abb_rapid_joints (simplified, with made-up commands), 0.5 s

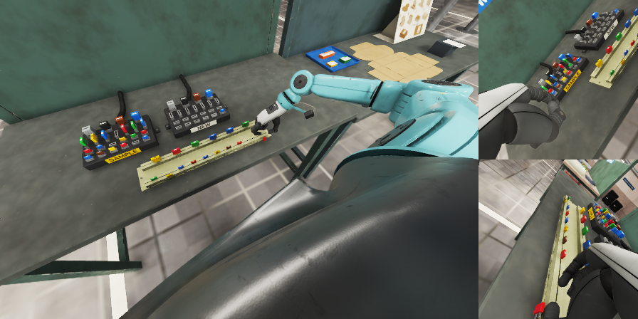R joints 15 76 -25 98 108 -56 -64, 395 -385 41, 0 1 -100, 43 90 1, 15, tips 18 26 106, 17 68 108, 6 44 74. L joints 78 93 -61 139 85 -63 25, 365 302 238, 0 0 -100, -91 42 0, 0, tips 33 -78 95, 29 -110 121, 6 -40 64. Torso joints 345. Base. Camera 110 -42 528, 43 -33 -84, -61 -80 0
T_ROB_R: MoveAbsJ [15.0,75.7,-25.2,98.5,107.9,-56.2,-64.1], v10, fine, tool0;
T_ROB_R: g_MoveTo 15.1;
T_ROB_R: Set_thumb [17.5,25.7,106.2];
T_ROB_R: Set_index [17.3,67.8,107.6];
T_ROB_R: Set_middle [6.4,43.8,74.3];
T_ROB_L: MoveAbsJ [78.0,93.0,-60.9,139.3,84.6,-62.7,25.0], v10, fine, tool0;
T_ROB_L: g_MoveTo 0.0;
T_ROB_L: Set_thumb [32.6,-78.2,94.7];
T_ROB_L: Set_index [28.7,-109.6,121.3];
T_ROB_L: Set_middle [5.6,-39.9,63.7];
Set_torso [345.5];
Set_base [0.0,0.0,0.0];

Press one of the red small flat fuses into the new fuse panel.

T_ROB_R: MoveAbsJ [20.4,71.4,-26.1,92.8,107.6,-67.8,-74.7], v50, fine, tool0;
T_ROB_R: g_MoveTo 15.4;
T_ROB_R: Set_thumb [17.1,25.9,106.1];
T_ROB_R: Set_index [17.2,68.3,107.7];
T_ROB_R: Set_middle [6.4,43.9,74.7];
T_ROB_L: Set_thumb [32.5,-78.4,94.7];
T_ROB_L: Set_index [28.6,-108.7,121.3];
T_ROB_L: Set_middle [5.5,-40.3,64.0];
